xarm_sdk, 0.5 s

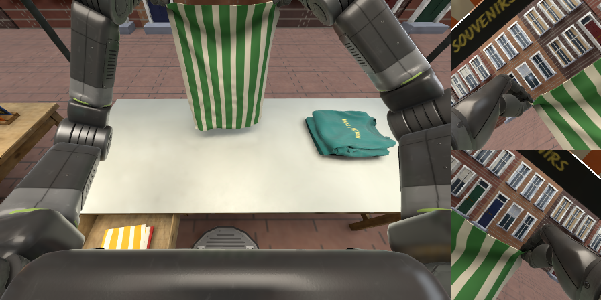R 665 -154 1347, 76 12 -64, 63 10 77, 0, tips 12 43 124, 22 48 125, 3 52 126, -12 47 122, -28 49 109. L 659 179 1348, 76 -9 -64, -64 8 -76, 0, tips 14 -46 123, 23 -49 125, 4 -49 126, -13 -47 122, -27 -49 110. Base. Head 0 54. Camera 65 -1 1446, 58 0 -81, 0 -100 0
right.set_servo_cartesian([664.9, -154.4, 1347.2, 129.9, -0.3, 99.0])
right.set_gripper_position(0)
right.move_thumb(12.2, 43.2, 123.6)
right.move_index(22.3, 47.8, 124.9)
right.move_middle(3.1, 51.5, 126.2)
right.move_ring(-12.5, 46.6, 121.9)
right.move_little(-27.9, 49.4, 109.3)
left.set_servo_cartesian([659.1, 179.3, 1347.6, -130.1, 0.0, -97.1])
left.set_gripper_position(0)
left.move_thumb(13.6, -46.2, 123.2)
left.move_index(23.1, -49.4, 125.4)
left.move_middle(4.0, -48.8, 126.4)
left.move_ring(-12.8, -47.3, 121.8)
left.move_little(-27.3, -49.0, 109.6)
base.move(0.0, 0.0, 0.0)
head.move(0.1, 54.0)

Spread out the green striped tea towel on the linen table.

right.set_servo_cartesian([665.1, -153.8, 1347.5, 129.9, -0.3, 99.1])
right.move_thumb(18.5, 72.8, 108.6)
right.move_index(18.4, 30.3, 116.7)
right.move_middle(4.8, 39.7, 120.4)
right.move_little(-27.8, 50.2, 109.3)
left.set_servo_cartesian([659.3, 179.6, 1347.8, -130.1, 0.0, -97.1])
left.move_thumb(16.3, -57.9, 118.6)
left.move_index(20.4, -39.4, 121.1)
left.move_middle(4.0, -42.4, 122.6)
left.move_ring(-12.8, -47.5, 121.8)
left.move_little(-27.3, -49.3, 109.6)
base.move(47.8, -1.9, 0.4)
head.move(0.0, 53.9)
